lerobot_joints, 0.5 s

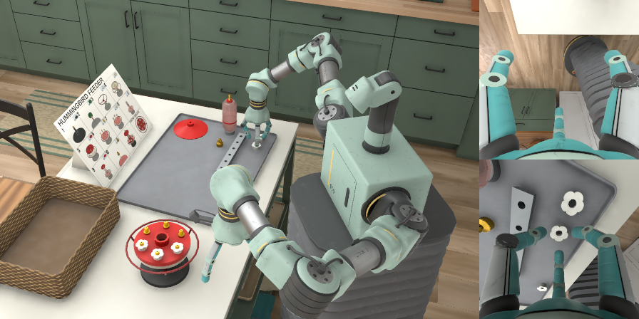R joints 60 112 -99 97 -98 60 7, 148 -666 50, 0 0 -100, -74 67 0, 46, tips 0 -31 147, 27 16 147, -27 15 147. L joints 109 36 -86 111 -112 121 -55, 429 142 324, 0 0 -100, 0 -100 0, 142, tips 0 82 147, 71 -41 147, -71 -41 147. Torso joints 384. Base. Camera 632 1031 1362, -19 -76 -63, -97 23 1
{"right_j1.pos": 59.5, "right_j2.pos": 111.5, "right_j3.pos": -99.2, "right_j4.pos": 97.0, "right_j5.pos": -97.9, "right_j6.pos": 60.1, "right_j7.pos": 7.3, "right_grip.pos": 32, "right_thumb_x.pos": 0.0, "right_thumb_y.pos": -31.1, "right_thumb_z.pos": 146.7, "right_index_x.pos": 26.7, "right_index_y.pos": 15.8, "right_index_z.pos": 147.2, "right_middle_x.pos": -26.9, "right_middle_y.pos": 15.4, "right_middle_z.pos": 146.6, "left_j1.pos": 109.0, "left_j2.pos": 35.5, "left_j3.pos": -86.3, "left_j4.pos": 110.6, "left_j5.pos": -111.9, "left_j6.pos": 121.4, "left_j7.pos": -54.7, "left_grip.pos": 100, "left_thumb_x.pos": 0.0, "left_thumb_y.pos": 82.0, "left_thumb_z.pos": 146.6, "left_index_x.pos": 71.1, "left_index_y.pos": -41.0, "left_index_z.pos": 146.5, "left_middle_x.pos": -71.1, "left_middle_y.pos": -41.0, "left_middle_z.pos": 146.5, "t1.pos": 383.5, "forward.pos": 0.0, "left.pos": 0.0, "turn_left.pos": 0.0}

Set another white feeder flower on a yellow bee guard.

{"right_j1.pos": 59.9, "right_j2.pos": 109.2, "right_j3.pos": -103.0, "right_j4.pos": 95.6, "right_j5.pos": -97.1, "right_j6.pos": 55.9, "right_j7.pos": 9.3, "right_grip.pos": 32, "right_thumb_x.pos": 0.0, "right_thumb_y.pos": -31.2, "right_thumb_z.pos": 146.7, "right_index_x.pos": 26.9, "right_index_y.pos": 15.8, "right_index_z.pos": 147.1, "right_middle_x.pos": -27.2, "right_middle_y.pos": 15.1, "right_middle_z.pos": 146.5, "left_j1.pos": 109.0, "left_j2.pos": 35.5, "left_j3.pos": -86.3, "left_j4.pos": 110.6, "left_j5.pos": -111.9, "left_j6.pos": 121.4, "left_j7.pos": -54.7, "left_grip.pos": 100, "left_thumb_x.pos": 0.0, "left_thumb_y.pos": 82.0, "left_thumb_z.pos": 146.6, "left_index_x.pos": 71.1, "left_index_y.pos": -41.0, "left_index_z.pos": 146.5, "left_middle_x.pos": -71.1, "left_middle_y.pos": -41.0, "left_middle_z.pos": 146.5, "t1.pos": 383.5, "forward.pos": 0.1, "left.pos": 0.0, "turn_left.pos": 0.0}
